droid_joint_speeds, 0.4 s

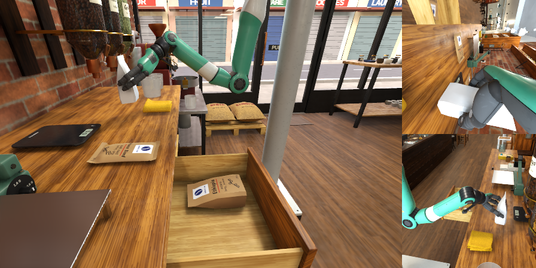R joints -2 1 125 38 -75 -100, 625 142 1033, 81 2 -58, -2 100 1, 72, tips 22 8 153, 30 100 155, 6 101 154. Camera 383 953 1182, -7 -90 -44, -100 8 -1

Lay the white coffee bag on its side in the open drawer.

[-0.55, 0.07, 0.23, -0.48, -0.39, 0.92, 0.52, 0.000, -0.003, 0.002, 0.001, 0.002, 0.001, 0.000, 0.000, 0.003]
